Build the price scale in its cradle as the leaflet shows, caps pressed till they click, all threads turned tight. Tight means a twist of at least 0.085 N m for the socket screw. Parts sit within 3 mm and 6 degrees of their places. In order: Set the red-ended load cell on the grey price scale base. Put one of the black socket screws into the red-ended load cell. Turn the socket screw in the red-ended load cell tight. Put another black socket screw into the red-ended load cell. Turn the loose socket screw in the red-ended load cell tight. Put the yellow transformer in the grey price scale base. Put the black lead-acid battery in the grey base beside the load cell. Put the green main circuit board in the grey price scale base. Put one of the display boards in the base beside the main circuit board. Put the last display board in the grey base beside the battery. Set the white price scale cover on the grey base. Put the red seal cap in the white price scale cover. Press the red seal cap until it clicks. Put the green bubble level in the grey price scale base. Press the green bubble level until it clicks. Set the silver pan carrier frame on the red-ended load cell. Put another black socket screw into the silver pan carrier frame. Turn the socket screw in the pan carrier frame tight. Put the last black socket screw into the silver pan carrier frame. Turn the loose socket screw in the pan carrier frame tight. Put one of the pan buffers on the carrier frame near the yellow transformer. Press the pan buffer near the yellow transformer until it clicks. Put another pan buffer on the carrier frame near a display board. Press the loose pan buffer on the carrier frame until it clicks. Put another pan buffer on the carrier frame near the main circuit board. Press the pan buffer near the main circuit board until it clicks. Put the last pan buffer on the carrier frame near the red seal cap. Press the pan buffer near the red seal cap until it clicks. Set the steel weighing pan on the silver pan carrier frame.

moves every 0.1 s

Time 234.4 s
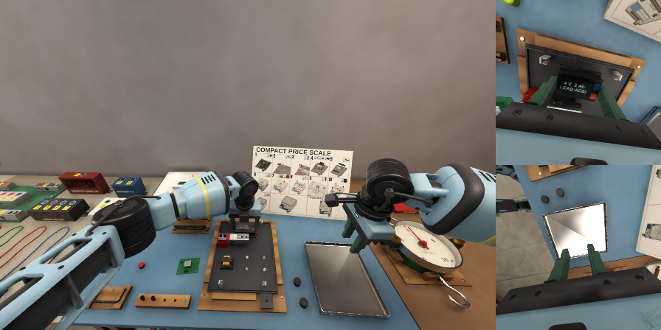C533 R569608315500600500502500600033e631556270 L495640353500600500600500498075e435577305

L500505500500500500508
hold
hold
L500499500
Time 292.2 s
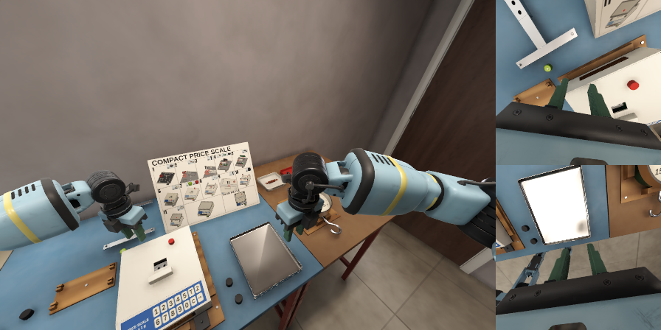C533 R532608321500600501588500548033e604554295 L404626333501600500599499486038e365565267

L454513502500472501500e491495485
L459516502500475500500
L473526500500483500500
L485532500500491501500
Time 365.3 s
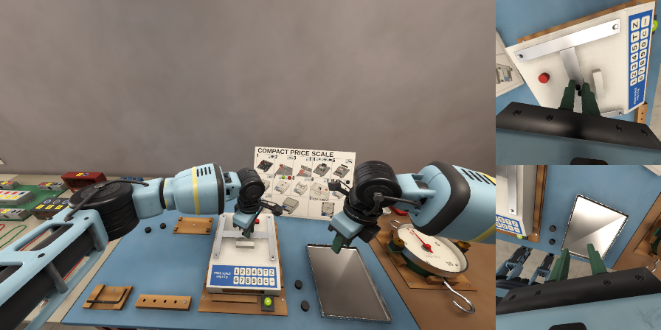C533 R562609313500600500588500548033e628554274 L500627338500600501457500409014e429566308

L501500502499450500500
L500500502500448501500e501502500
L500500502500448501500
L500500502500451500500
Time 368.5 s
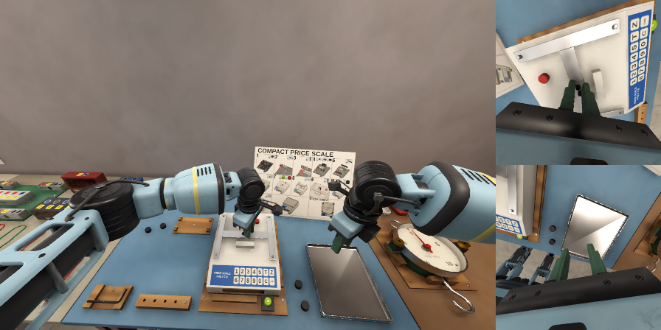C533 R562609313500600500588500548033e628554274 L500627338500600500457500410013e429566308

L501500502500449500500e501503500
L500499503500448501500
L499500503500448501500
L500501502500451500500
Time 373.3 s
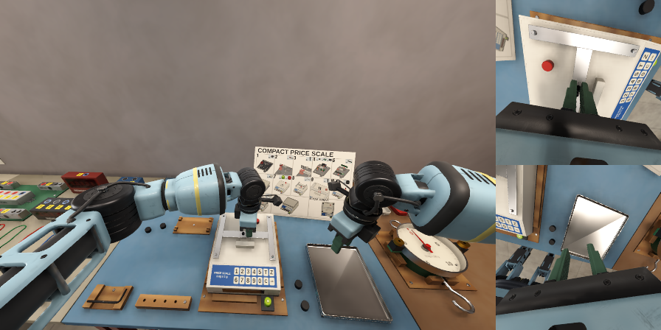C533 R562609313500600500588500548033e628554274 L500627339500600500482500402008e430567308

L499500498500550500500e498494501
L499500499500537500500
L499500499500517500506
L500500501500487500500
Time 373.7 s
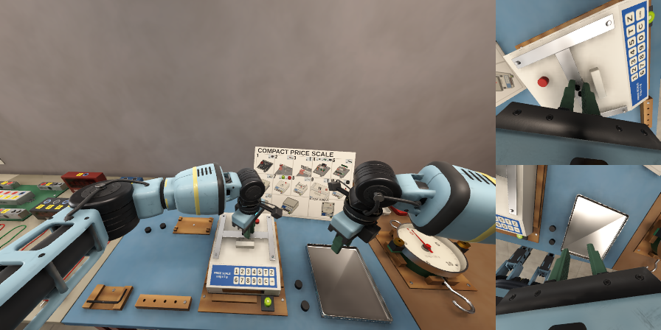C533 R562609313500600500588500548033e628554274 L499627338500600500444500417014e429565308

L501500502500461500500
L501500502500450500500
L500500502500447500500e501502500
L500500503500448500500
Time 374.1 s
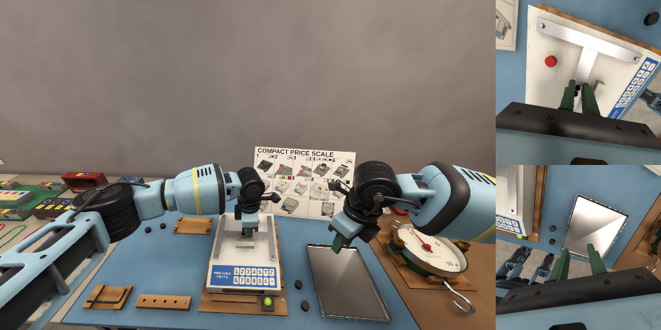C533 R562609313500600500588500548033e628554274 L500627339500600500514500401014e429567308

L500500503500451500500
L500500501500464500500
L500500500500483500493
L500500499500513500500
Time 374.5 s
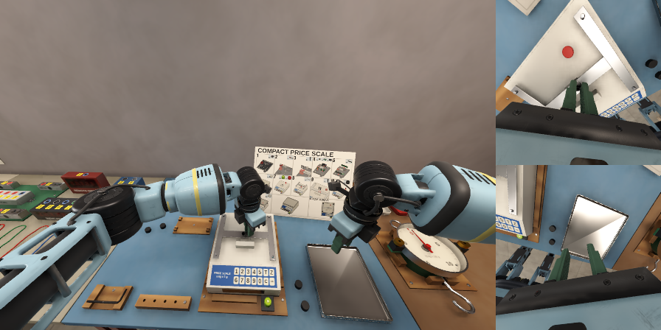C533 R562609313500600500588500548033e628554274 L500627339500600500552500414008e429569307

L500500499500538500500e501494501
L500500498500550500500
L499501498500553500497
L499501498500553500500
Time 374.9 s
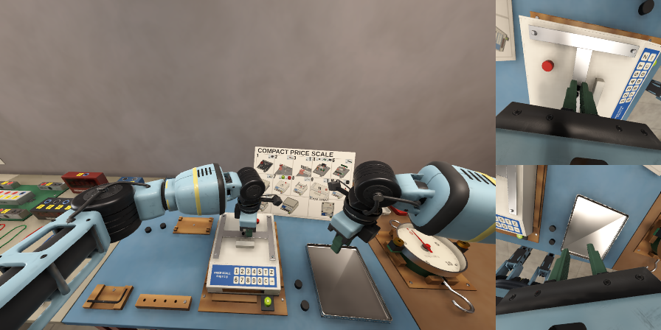C533 R562609313500600500588500548033e628554275 L500628339500600500481500402008e429567308

L499500498500550500500
L499500499500536500500e498495501
L499500500500517500506
L499500501500488500500
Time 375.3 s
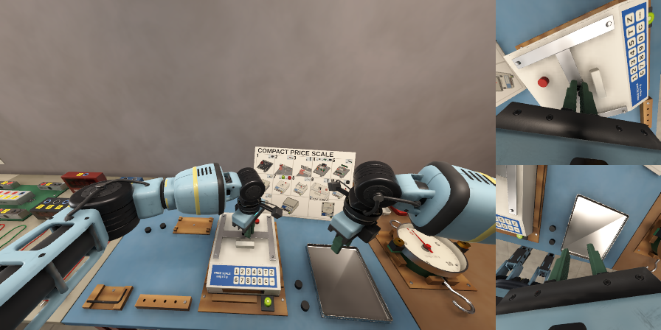C533 R562609313500600500588500548033e628554274 L499627338500600500444500417013e429566308

L500500502500462500500
L501501502500450500500
L501500502500447501500e502502500
L500500503500447501500
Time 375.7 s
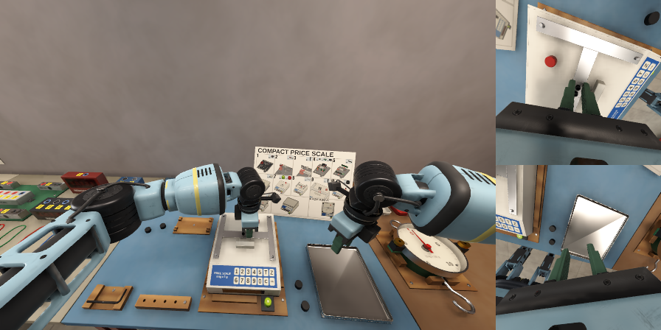C533 R562609313500600500588500548033e628554274 L500627339500600500514500401014e429567308

L500500503500451500500
L500500501500463500500
L500500500500482500493
L500500499500513500500
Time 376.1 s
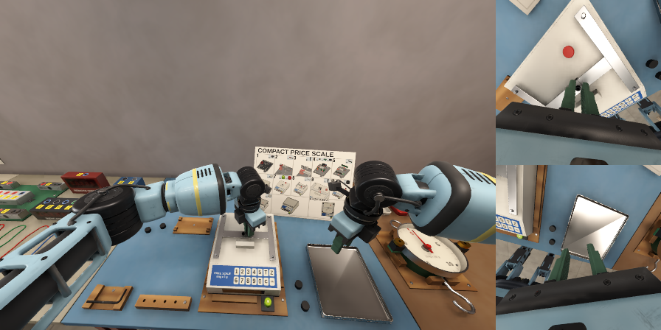C533 R562609313500600500588500548033e628554274 L500627339500600500552500415008e430569307

L501500498500539500500e500494501
L500500498500550500500
L500500498500552500500
L499500498500552500497
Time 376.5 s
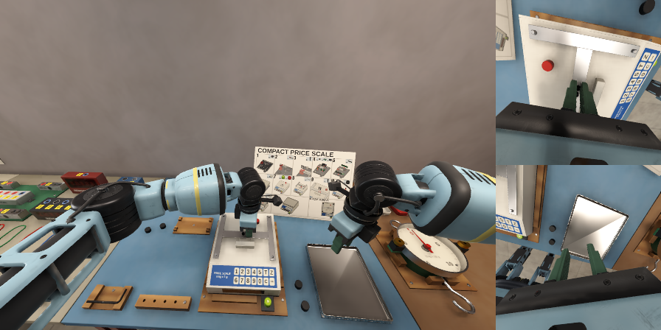C533 R562609313500600500588500548033e628554274 L500627338500600500491500400008e430567308

L499500498500550499500e498494501
L499500499500537499500
L499500499500518500506
L500500501500487501500
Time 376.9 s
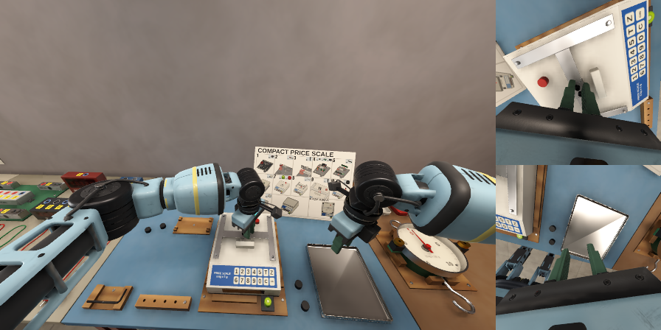C533 R562609313500600500588500548033e628554274 L499627338500600500442500419014e429565308

L501500502500461501500
L501500502500450500500
L500500502500448500500e500503499
L500500503500448500500
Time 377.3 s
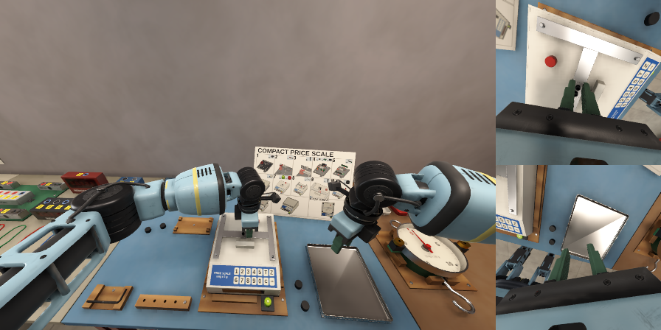C533 R562609313500600500588500548033e628554274 L500627339500600500505500400014e429567308

L500500503500451500500
L500501501500464500500
L500500500500483500493
L500500499500513500500e500496501
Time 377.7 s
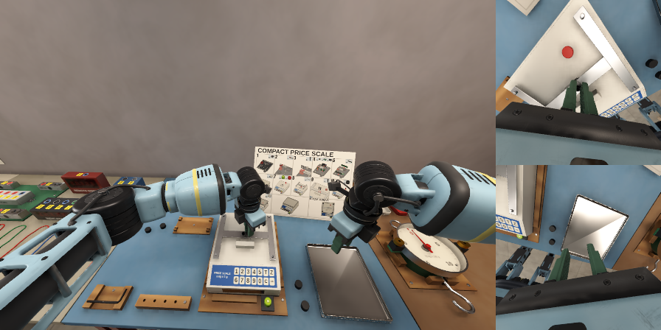C533 R562609313500600500588500548033e628554274 L500628339500600500552500414008e430569307

L500500499500538500500
L500500498500550500500
L499500498500552500497
L499500498500553500500e499494501
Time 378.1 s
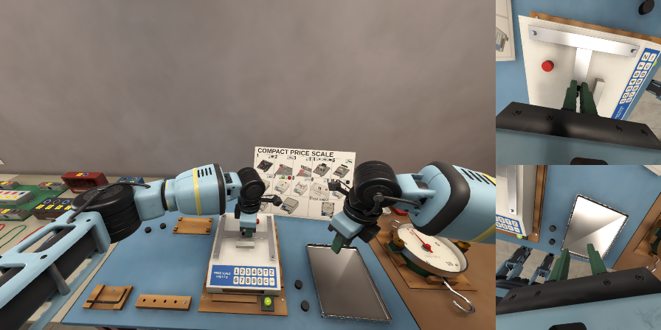C533 R562609313500600500588500548033e628554274 L500628338500600500481500402008e429567308

L499500498500550500500
L499500499500536500500
L499500500500516500506
L499500501500485500500
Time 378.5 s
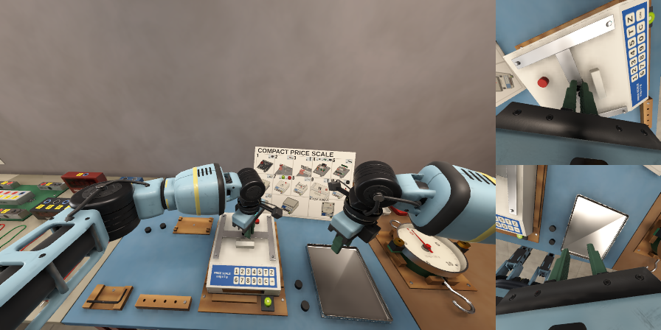C533 R562609313500600500588500548033e628554274 L500628338500600500444500417014e429566308

L500500502500458500500
L501500502500445500500e501502500
L501500503500443501500
L500500503500444501500
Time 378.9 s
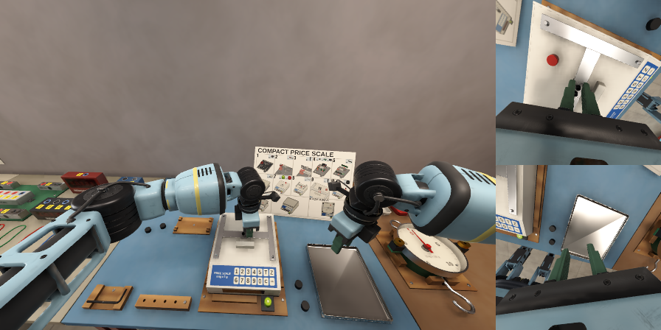C533 R562609313500600500588500548033e628554274 L500628339500600500521500402014e430567308

L500500502500447500500
L499500501500466500500
L499500500500488500500
hold
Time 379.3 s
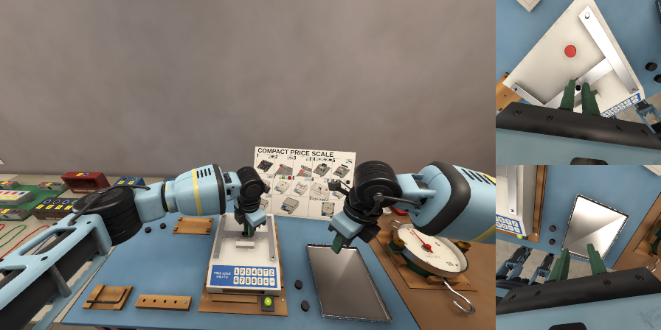C533 R562609313500600500588500548033e628554274 L499627339500600500558500418014e430569307

hold
L500500500500506500493e501496501
L500500500500514500500
L501500499500528500500
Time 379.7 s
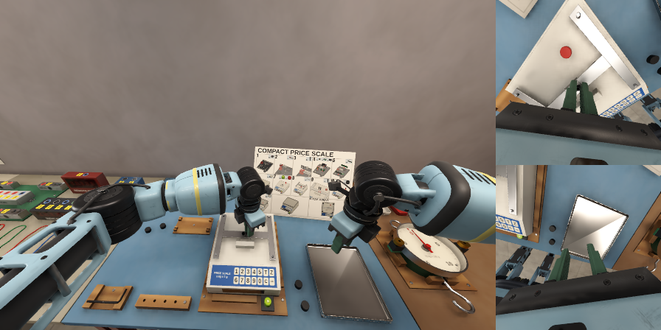C533 R562609313500600500588500548033e628554274 L500628339500600500545500411008e429568308

L500500499500540500500
L500500498500547500500
L500500498500548500497e499494501
L499500498500547499500
